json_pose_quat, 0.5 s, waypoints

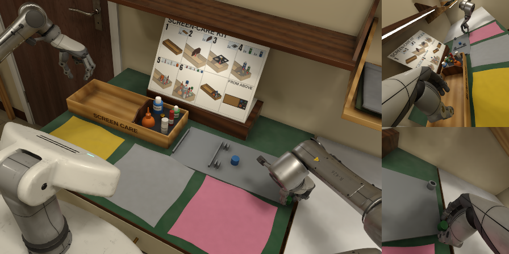R 571 -396 26, 0 1 -100, 82 -57 0, 25, tips 15 30 134, 25 72 135, 7 70 135, -11 43 71. L 621 410 190, -1 0 -100, -50 86 0, 35, tips 14 -25 134, 25 -76 135, 7 -76 135, -11 -43 71. Base. Camera -114 -281 800, 72 24 -65, 39 -92 9
{"right": {"position": [0.571, -0.396, 0.026], "rotation": [0.002, -0.886, -0.463, -0.001], "gripper": 0.025, "thumb": [0.015, 0.030, 0.134], "index": [0.025, 0.072, 0.135], "middle": [0.007, 0.070, 0.135], "ring": [-0.011, 0.043, 0.071]}, "left": {"position": [0.621, 0.410, 0.190], "rotation": [0.003, 0.261, -0.965, 0.001], "gripper": 0.035, "thumb": [0.014, -0.025, 0.134], "index": [0.025, -0.076, 0.135], "middle": [0.007, -0.076, 0.135], "ring": [-0.011, -0.043, 0.071]}, "base": [0.000, 0.000, 0.000]}

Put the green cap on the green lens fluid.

{"right": {"position": [0.571, -0.395, 0.026], "gripper": 0.012, "thumb": [0.016, 0.034, 0.134], "index": [0.025, 0.065, 0.135], "middle": [0.007, 0.061, 0.135]}, "left": {"index": [0.026, -0.076, 0.136]}}
